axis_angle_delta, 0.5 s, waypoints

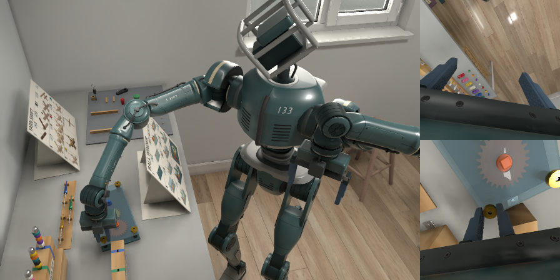R 584 -333 839, 0 0 -100, -67 74 0, 23. L 358 260 1249, 0 0 -100, -4 100 0, 110. Base. Camera 1054 414 1932, -65 -43 -63, -57 82 2

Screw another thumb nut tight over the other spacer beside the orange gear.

right position: 0.0 0.0 0.0; rotation: 0.16 -0.03 -0.99 0.7; gripper: 3.8
left position: 0.0 0.0 0.0
